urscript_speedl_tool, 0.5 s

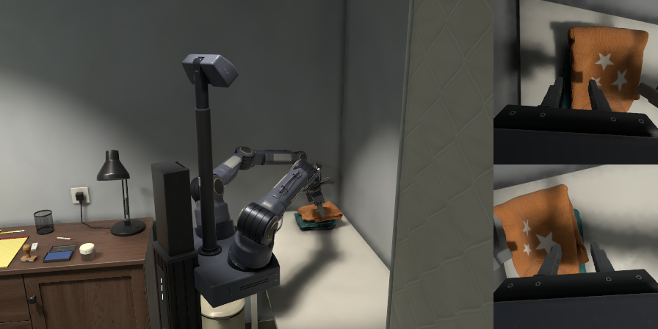R 332 837 1997, 29 94 19, 10 17 -98, 48. L 314 836 2153, 33 94 -13, 11 -18 -98, 42. Base. Camera 1702, -1 29 96, 100 3 0

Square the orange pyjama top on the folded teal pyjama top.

speedl(in_tool([-0.016, 0.011, 0.050, 0.00, 0.00, 0.00]), a=5) # right
rq_move(143) # right
speedl(in_tool([-0.015, -0.009, 0.050, 0.00, 0.00, 0.00]), a=5) # left
rq_move(157) # left
set_base([0.000, 0.000, 0.000])
